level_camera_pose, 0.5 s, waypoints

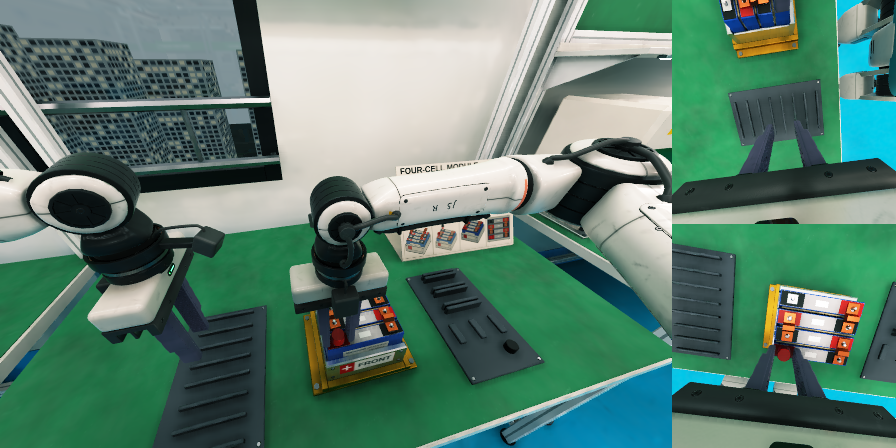R 3 389 211, 0 100 0, 97 0 24, 33. L -224 354 185, 0 100 0, 23 0 -97, 38. Base. Camera 521, 0 58 82, 100 0 0
R501597303500600500597500524033 L444589296500600500523500403038 B500500500

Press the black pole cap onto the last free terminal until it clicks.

R510590304500600499597500524033 L444589296500600500524500403038
